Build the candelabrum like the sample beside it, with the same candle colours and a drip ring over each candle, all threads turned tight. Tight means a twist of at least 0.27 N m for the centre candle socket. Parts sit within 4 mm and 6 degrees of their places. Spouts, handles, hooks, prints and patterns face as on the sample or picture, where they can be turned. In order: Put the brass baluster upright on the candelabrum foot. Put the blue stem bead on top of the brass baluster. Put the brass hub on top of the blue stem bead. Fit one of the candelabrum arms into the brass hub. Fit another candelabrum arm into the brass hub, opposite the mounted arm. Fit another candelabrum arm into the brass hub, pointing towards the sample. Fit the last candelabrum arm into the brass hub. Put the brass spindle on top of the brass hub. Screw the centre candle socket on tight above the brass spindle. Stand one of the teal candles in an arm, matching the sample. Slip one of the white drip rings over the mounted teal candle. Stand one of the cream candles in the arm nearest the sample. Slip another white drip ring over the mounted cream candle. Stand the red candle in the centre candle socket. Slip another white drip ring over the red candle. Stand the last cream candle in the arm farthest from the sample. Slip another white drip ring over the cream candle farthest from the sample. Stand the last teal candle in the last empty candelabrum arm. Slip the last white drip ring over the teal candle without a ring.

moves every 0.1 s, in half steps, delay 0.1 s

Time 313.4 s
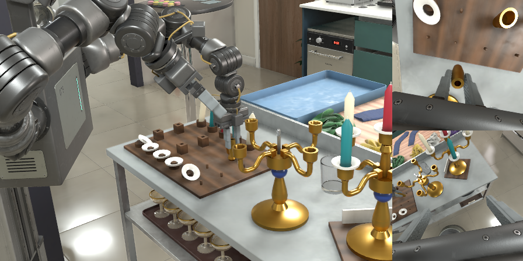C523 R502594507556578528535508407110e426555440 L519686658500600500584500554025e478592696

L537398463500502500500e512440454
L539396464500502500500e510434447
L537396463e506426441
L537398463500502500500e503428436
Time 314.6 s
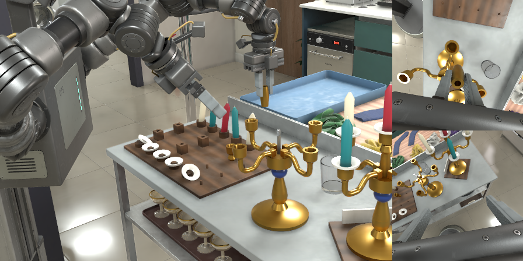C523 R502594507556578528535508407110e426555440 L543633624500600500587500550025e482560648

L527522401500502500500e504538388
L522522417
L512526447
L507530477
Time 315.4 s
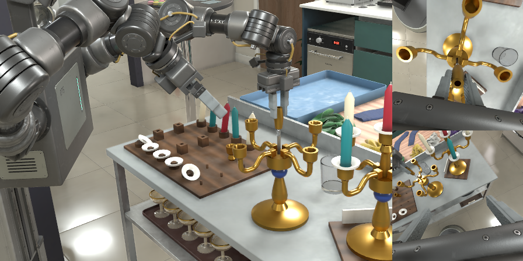C523 R502594507556578528535508407110e426555440 L549642603499600500587501549025e485573620

hold
hold
L500500500501502498500
hold
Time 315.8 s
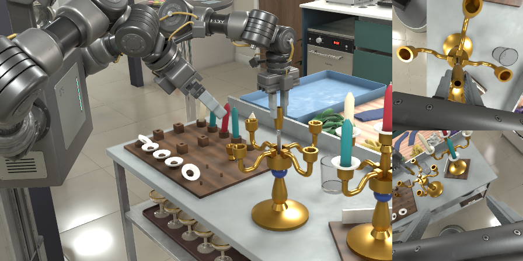C523 R502594506556578528535508407110e426555440 L549642602500600500587500549025e485573620

L499504502
L499506502
L498508499
L499508497
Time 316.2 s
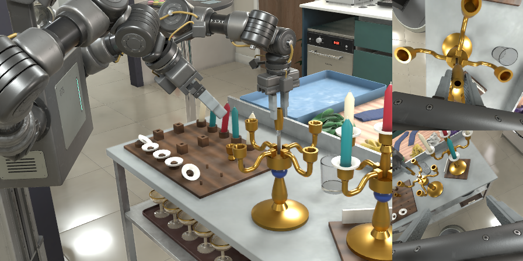C523 R502594507556578528535508407110e426555440 L549643602500600500587500548025e485573621

L500506500
hold
hold
hold
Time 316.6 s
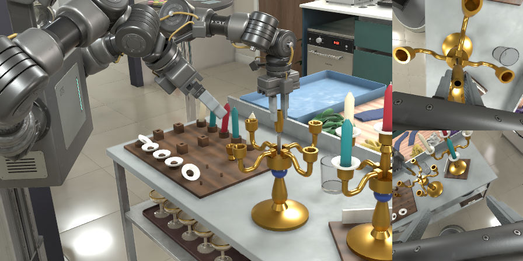C523 R502594507556578528535508407110e426555440 L549644602500600500587500548025e485573621

hold
hold
hold
L497500501
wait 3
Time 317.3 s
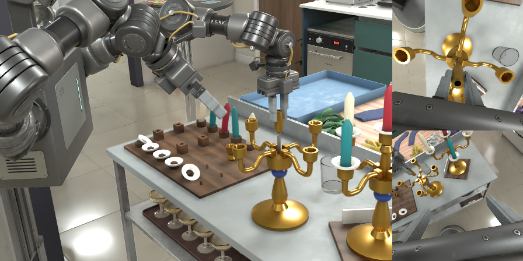C523 R502594507556578528535508407110e426555440 L549644603500600500587500548025e485573622

L500524500
L500552500
L499572502
L501572503
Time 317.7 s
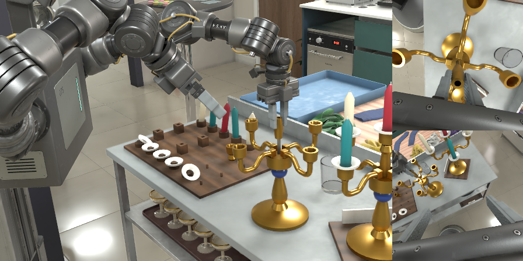C523 R502594507556578528535508407110e426555440 L549651602500600500587500548024e487576623

L500558500
L499538502
L499518502
hold
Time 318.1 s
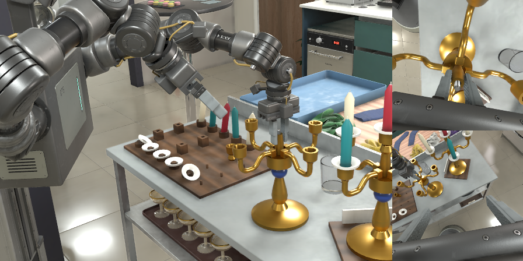C523 R502594507556578528535508407110e426555440 L549662602500600500587500548025e489582626

hold
hold
L500504500500500500516
hold
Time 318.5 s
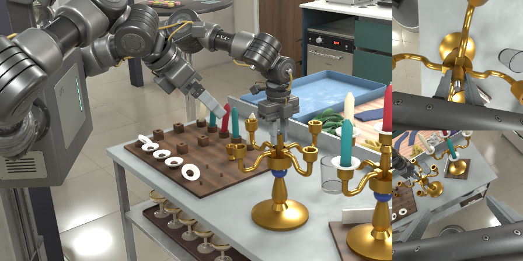C523 R502594507556578528535508407110e426555440 L549662602500600500587500548024e489583626

hold
hold
hold
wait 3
L499472502
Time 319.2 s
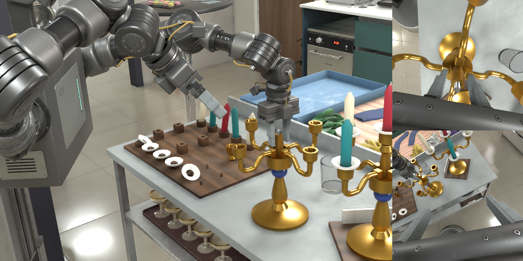C523 R502594507556578528535508407110e426555440 L549662602501600500587499549040e489583626

L499446504500498500500
L491430516500494500500
L479432533499490502500
L463450564499482502500
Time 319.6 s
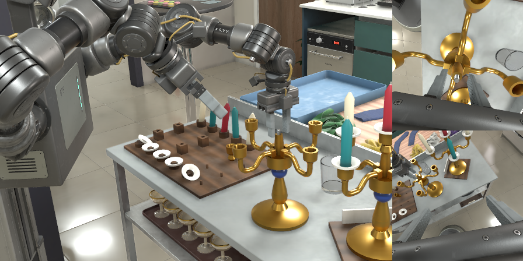C523 R502594507556578528535508407110e426555440 L548654604500600500587499550040e488577627

L452472588500476500513e490448631
L447482601500474500500e479450640
L446484605500472500500e470456629
L446490600499470502500e467474620
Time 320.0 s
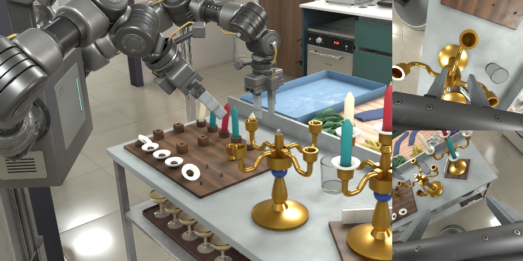C523 R502594507556578528535508407110e426555440 L538645622501600500576499565052e484564657

L446498598499470502500e466488615
L453512598499470502500
L458524600500468500500
L465542600500468500500
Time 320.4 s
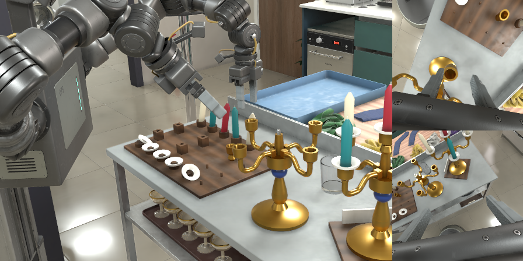C523 R502594506556578528535508407110e426555440 L529645640501600500563500578053e478563675

L472554596499468502500
L481566588499470502500
L485574581502470501500e483544555
L489578576502472501500e486554550
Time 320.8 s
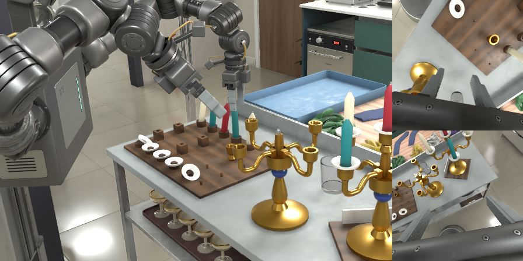C523 R502594507556578528535508407110e426555440 L523656661500600499543501590053e473571693

L491580577500472500500e487560548
L491582577500472500500e484556545
L490584579500472500500e484552539
L491584577500472500500e485556535
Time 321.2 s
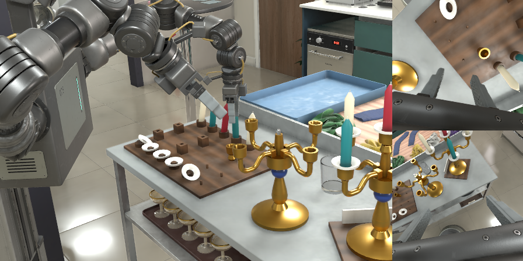C523 R502594506556578528535508407110e426555440 L521673677500600500523500597053e470582703

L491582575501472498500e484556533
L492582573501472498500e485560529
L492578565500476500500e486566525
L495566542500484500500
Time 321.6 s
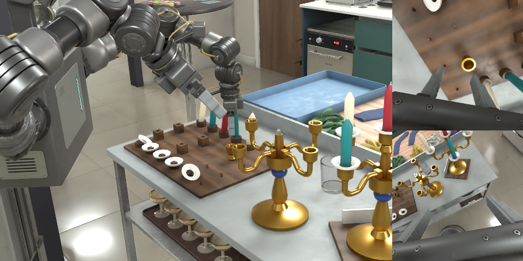C523 R502594507556578528535508407110e426555440 L519691693500600500503500600053e467594710

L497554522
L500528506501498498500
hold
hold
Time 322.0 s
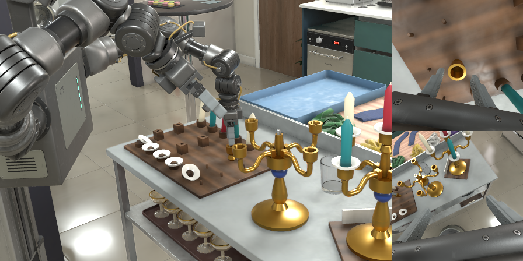C523 R502594507556578528535508407110e426555440 L518702699500600500495500600053e466603711

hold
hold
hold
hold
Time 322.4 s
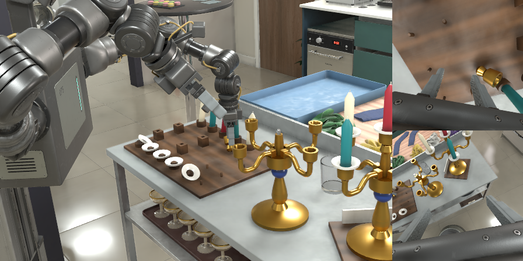C523 R502594507556578528535508407110e426555440 L518702699500600500495500600053e466603712

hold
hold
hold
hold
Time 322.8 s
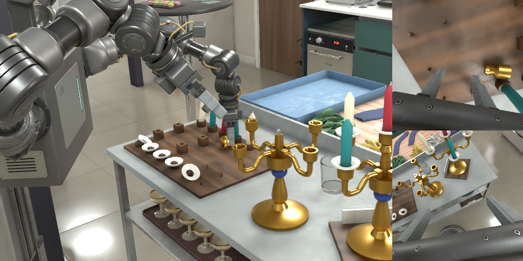C523 R502594507556578528535508407110e426555440 L518702699500600500495500600053e466603712

L498498506501508498494
L496496513499518496500
L493494521498528493500
L490490526498534493500
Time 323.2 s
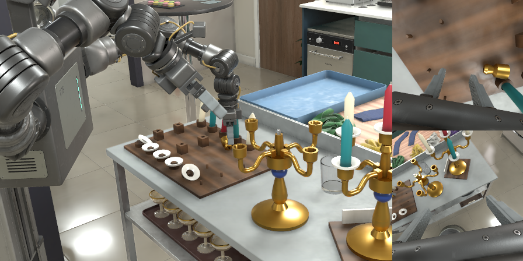C523 R502594507556578528535508407110e426555440 L518701700501600500501500600047e464602713

L489490528500538492500
L491490529501538490500e463502530
L491490529501538490500
L491490529500538492500
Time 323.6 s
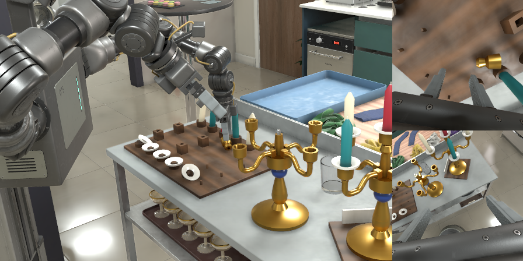C523 R502594507556578528535508407110e426555440 L516700705507600498527500596047e458601719

L494490527501538490500
L492490527501538490500
L489490528503538490500
L491490529503536490500
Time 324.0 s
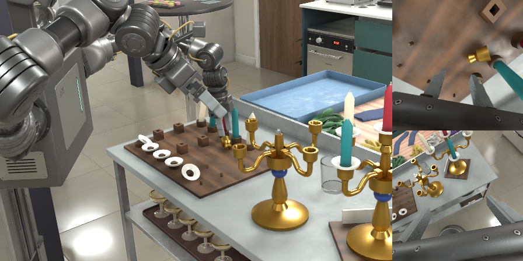C523 R502594507556578528535508407110e426555441 L514698711513599496553496585047e451601724

L491490529505536489500e464504522
L491490529505538489500e461506524
L489494528505538489500
L490498526505536489500
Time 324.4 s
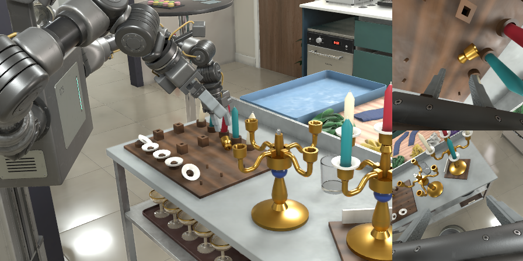C523 R502594507556578528535508407110e426555440 L512695717520598495573489568047e443601728

L493500523505536489500
L493506523507536490500
L495514522508536488500
L494520519508536488500
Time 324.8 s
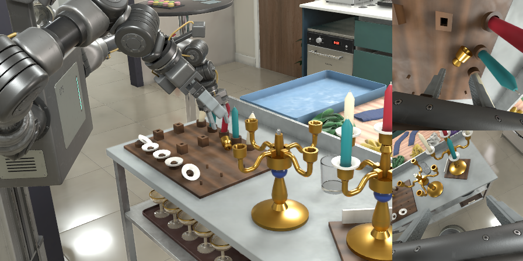C523 R502594507556578528535508407110e426555440 L511696722525596493587481545047e437603731

L494526519508536488500
L497530516509534490500
L503534511507524492500
L507536504504514495500
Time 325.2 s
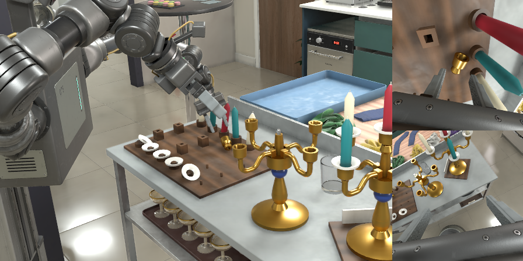C523 R502594507556578528535508407110e426555440 L510702727532595491594470518047e434606733

L506524502501506496500
L504508499
L500500500
hold
